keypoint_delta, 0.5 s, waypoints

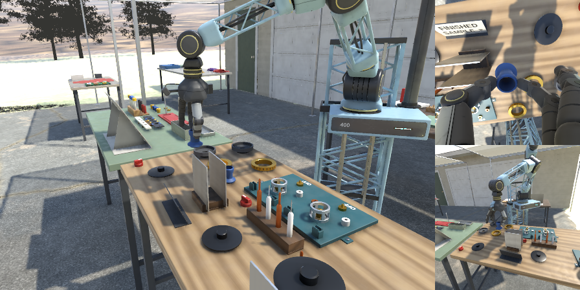R -86 283 972, -2 100 4, -27 -4 96, 35, tips 0 -31 175, 30 95 176, 0 27 177, -30 98 175. Base. Camera 1362, -1 33 94, 100 3 0

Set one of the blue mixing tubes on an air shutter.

R633480463499499515507500487t500514496i500499500m500479493r500497501 B500500500
